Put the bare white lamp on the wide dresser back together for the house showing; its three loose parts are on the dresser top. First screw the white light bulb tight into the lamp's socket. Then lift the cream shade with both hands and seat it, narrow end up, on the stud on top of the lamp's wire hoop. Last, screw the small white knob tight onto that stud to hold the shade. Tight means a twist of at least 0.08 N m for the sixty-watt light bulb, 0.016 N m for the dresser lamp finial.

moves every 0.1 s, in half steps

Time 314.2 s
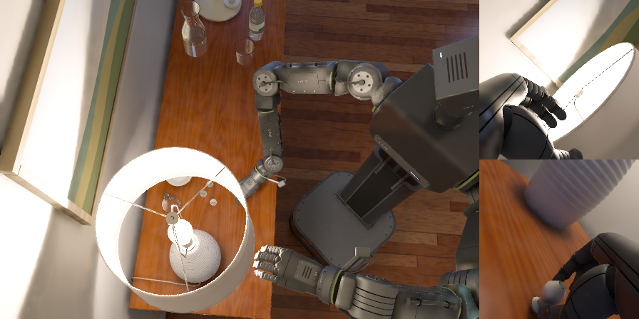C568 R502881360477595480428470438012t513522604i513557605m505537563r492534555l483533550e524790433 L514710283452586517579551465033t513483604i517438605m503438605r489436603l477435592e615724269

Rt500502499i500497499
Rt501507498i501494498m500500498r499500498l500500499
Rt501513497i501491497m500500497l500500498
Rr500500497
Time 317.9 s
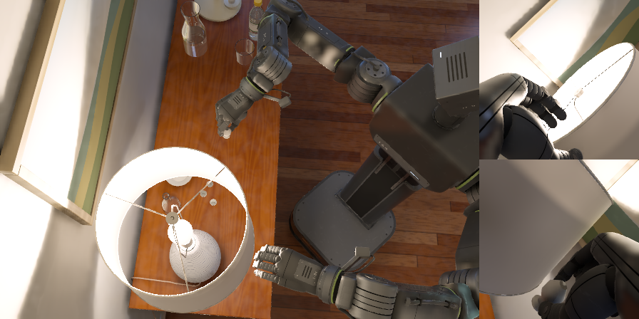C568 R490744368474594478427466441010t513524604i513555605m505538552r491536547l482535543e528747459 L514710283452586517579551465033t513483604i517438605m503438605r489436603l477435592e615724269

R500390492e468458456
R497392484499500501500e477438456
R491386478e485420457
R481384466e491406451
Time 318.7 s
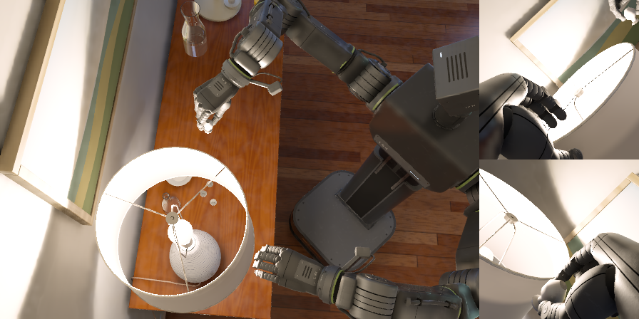C568 R479708353474593476428464441010t514524604i513555605m505538552r491536547l482535543e523720440 L514710283452586517579551465033t513483604i517438605m503438605r489436603l477435592e615724269

R442454394497498503500e490442393
R450470384500498503500e489454383
R461484379501498501500t500510497e492464375
R474496381503500500500e498474375
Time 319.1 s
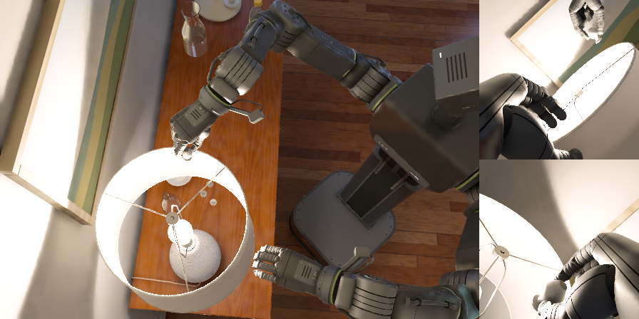C568 R470703333475594476428465440010t513524604i513555605m505538552r491536547l482535543e522710420 L514710283452586517579551465033t513483604i517438605m503438605r489436603l477435592e615724269

R485506387504500499500e504482378
R490514399506500497500
R491520412504500499500
R488526427504500499500
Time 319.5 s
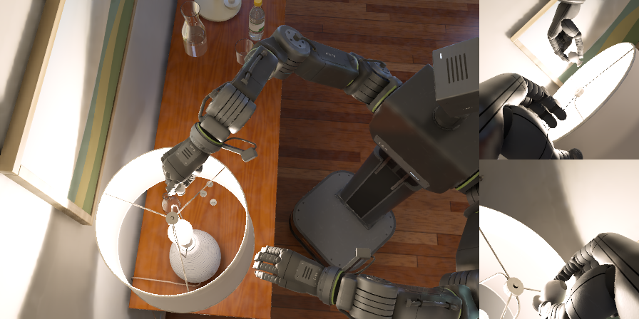C568 R468705316477595480428469438010t513524604i513555605m505538552r491536547l482535543e524707400 L514710283452586517579551465033t513483604i517438605m503438605r489436603l477435592e615724269

R486530443
R485530457
R486528470
R488522481
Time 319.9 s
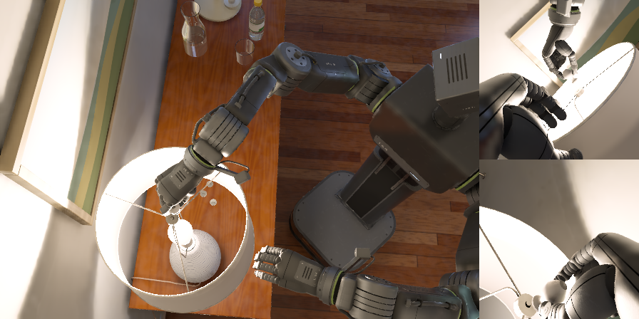C568 R465710308477595481427470438010t513524604i513555605m505538552r491536547l482535543e525709391 L514710283452586517579551465033t513483604i517438605m503438605r489436603l477435592e615724269

R492516488
hold
R501504499499500501500
hold
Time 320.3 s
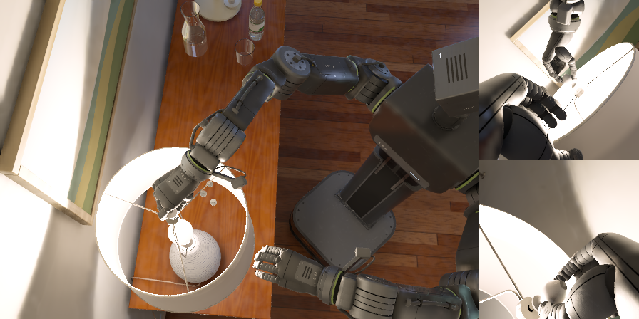C568 R464711307476595480428469438010t513524604i513555605m505538552r491536547l482535543e524711389 L514710283452586518579551465033t513483604i517438605m503438605r489436603l477435592e615724269

hold
hold
Rt499510498
hold
R507500502
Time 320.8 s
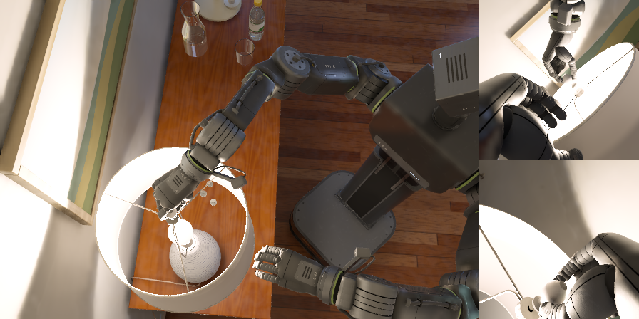C568 R464711307476595480428469438010t512523604i513555605m505538552r491536547l482535543e524711389 L514710283452586518579551465033t513483604i517438605m503438605r489436603l477435592e615724269

hold
hold
hold
R501502501t502511497i502491498
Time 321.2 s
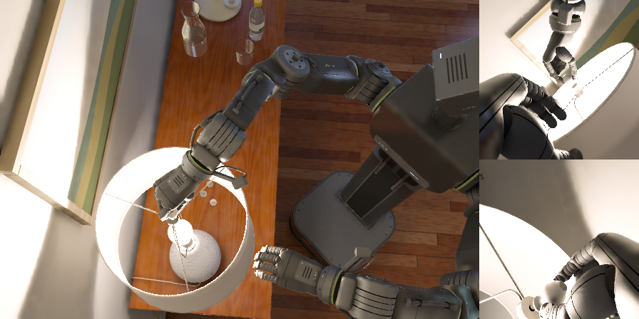C568 R464712307476595480428469438010t511523604i513555605m505538552r491536547l482535543e524711389 L514710283452586518579551465033t513483604i517438605m503438605r489436603l477435592e615724269

R500506500
R499512499
R501512499
R503510500
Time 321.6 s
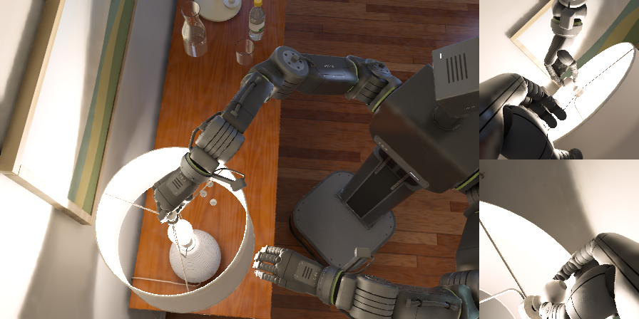C568 R463713306476595480428469438010t512524604i514555605m505538552r491536547l482535543e524712389 L514710283452586518579551465033t513483604i517438605m503438605r489436603l477435592e615724269

hold
R503500503
hold
hold
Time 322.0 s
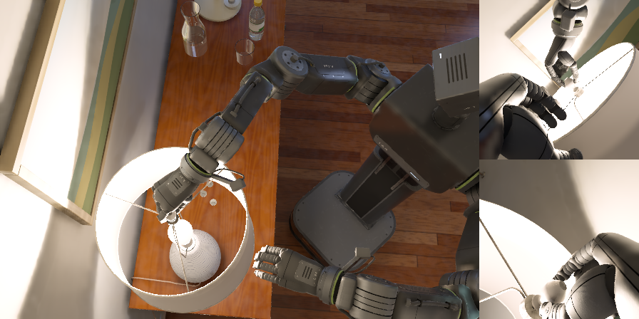C568 R463714306476595480428469438010t512524604i514555605m505538552r491536547l482535543e523712390 L514710283452586518579551465033t513483604i517438605m503438605r489436603l477435592e615724269

hold
R504502502
R504504502
hold
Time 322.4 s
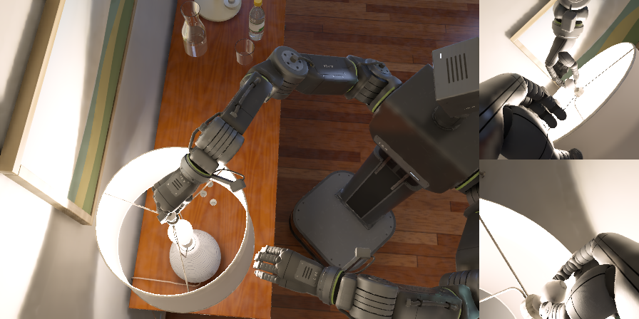C568 R463714306476595480428469438010t512524604i514556605m505538552r491536547l482535543e523712390 L514710283452586518579551465033t513483604i517438605m503438605r489436603l477435592e615724269

R505502503
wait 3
R504500502t500503499i500497499m500500501r500500501l500500501
Rt500496500i500504500m500500502
Rt499495500i502504500r500499502l500499502
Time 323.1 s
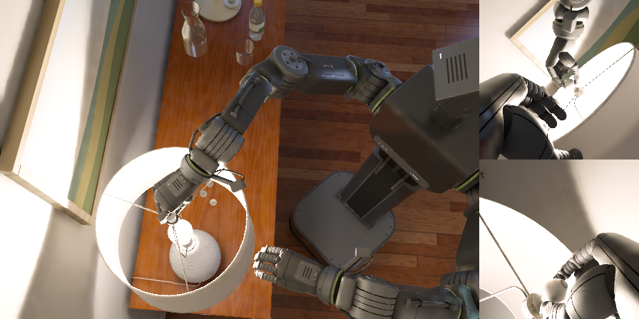C568 R463715306476595480428469438011t512524604i513557605m505538553r491536548l481535543e523712390 L514710283452586518579551465033t513483604i517438605m503438605r489436603l477435592e615724269

Rt494497500i507502500m500500502r500499502
Rt489502500i511498500m500500502
Rt487506500i512494500r500500502l501500501
Rt491508500i508493500m500500502l501500501
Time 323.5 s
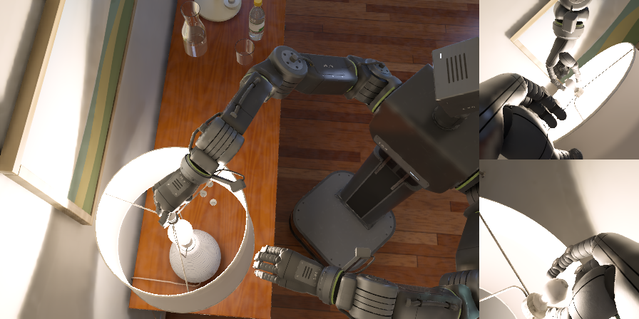C568 R463715306476595480428469438012t502523604i524557605m505538556r492535550l482534545e523712390 L514710283452586518579551465033t513483604i517438605m503438605r489436603l477435592e615724269

Rt498508500i502492499
Rt505509499i496491498l500500501
Rt508509499i494491498r500500501
Rt507505500i495494499
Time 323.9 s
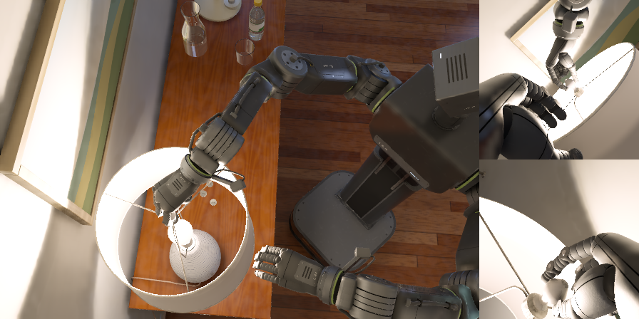C568 R463715306476595480428469438000t500531604i525550605m505538557r492535551l482534546e523712390 L514710283452586518579551465033t513483604i517438605m503438605r489436603l477435592e615724269

Rt507504500m500500501
Rt508504499i496495498
Rt509504499i495495498
Rt509504498i493495497
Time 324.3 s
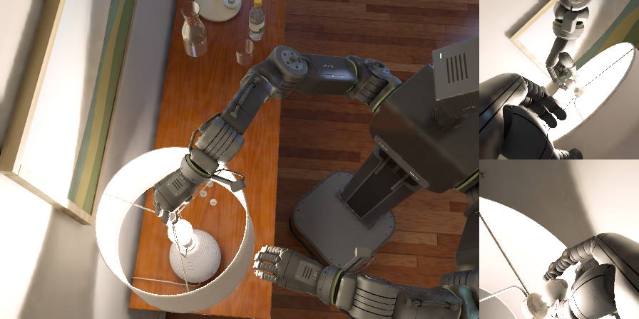C568 R463715306476595480428469438003t503529604i523552606m505538558r492535552l482534546e523712390 L514710283452586518579551465033t513483604i517438605m503438605r489436603l477435592e615724269

Rt509505498i493494497
Rt509506497i494493497
Rt509507498i496492498l500500501
Ri497492498
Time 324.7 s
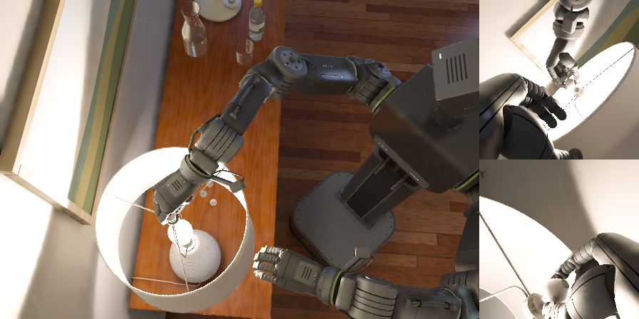C568 R463715306476595480428469438008t511525604i515555605m505538558r492535552l482534547e523712390 L514710283452586518579551465033t513483604i517438605m503438605r489436603l477435592e615724269

Rt503499500i498502500
Rt501496500i499505500
Rt500495500i500505500
Rt496497500i504503500
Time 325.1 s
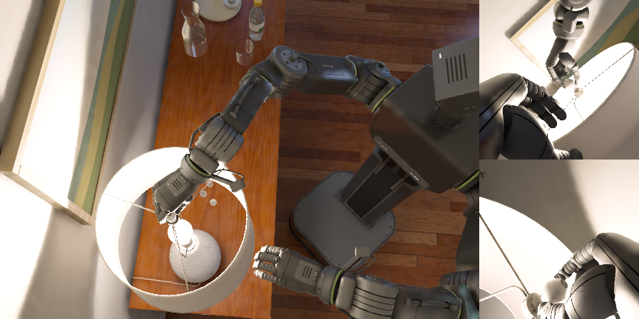C568 R463715306476595480428469438014t513522604i513559605m505538558r492535552l482534547e523712390 L514710283452586517579551465033t513483604i517438605m503438605r489436603l477435592e616724269

Rt490501500i510499500
Rt485505500i513495500
Rt487507500i512493500
Rt494508499i505493499
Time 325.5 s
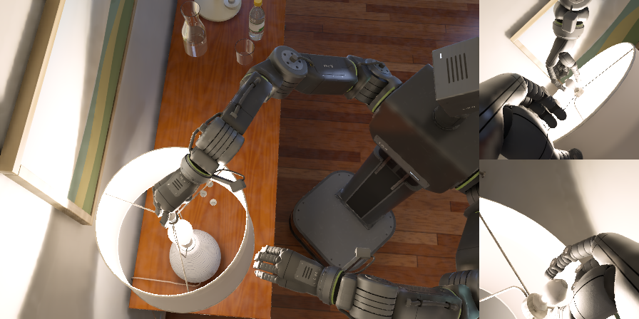C568 R463715306476595480428469438010t499524605i526556606m505538558r492535552l482534547e523712390 L514710283452586518579551465033t513483604i517438605m503438605r489436603l477435592e615724269

Rt502509499i498492499
Rt508510499i494490498
Rt509506500i495493499
hold
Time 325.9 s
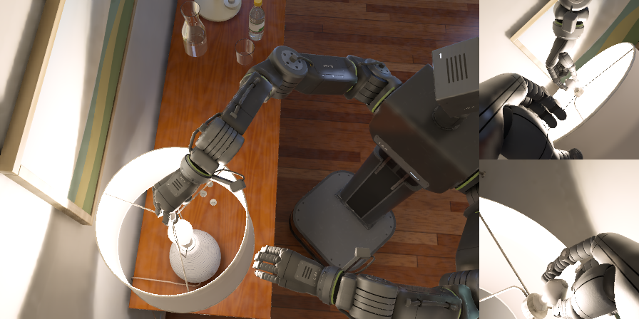C568 R463715306476595480428469438000t501531604i525550605m505538558r492535552l482534547e523712390 L514710283452586518579551465033t513483604i517438605m503438605r489436603l477435592e615724269

Rt508504499i496495498
Rt508504499i495495498
Rt509504498i494495497
Rt509504498i493494497
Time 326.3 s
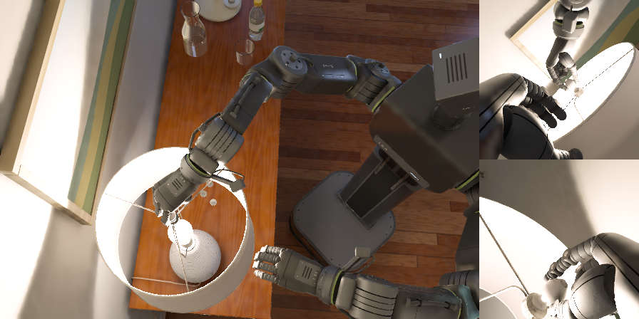C568 R463715306476595480428469438004t504529604i522553606m505538558r492535552l482534547e523712390 L514710283452586518579551465033t513483604i517438605m503438605r489436603l477435592e615724269

Rt510505498i494494497
Rt510506498i495493498
Ri496492498
Rt504499500i496501500
